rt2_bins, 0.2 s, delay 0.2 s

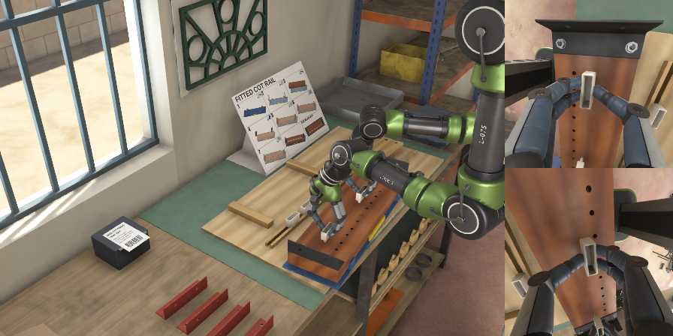R 422 -32 115, -26 0 -96, -96 -2 26, 10, tips 0 -13 143, 12 14 147, -12 15 147. L 410 185 116, -18 13 -98, 98 6 -17, 10, tips 0 12 143, 12 -16 146, -12 -15 147. Base. Camera -137 1187 1033, 53 -66 -54, -79 -62 -2

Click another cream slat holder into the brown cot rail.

0 125 128 123 129 127 129 255 128 128 128 128 128 128 128 128 128 125 129 124 130 128 128 254 128 128 128 128 128 128 128 128 128 128 128 128
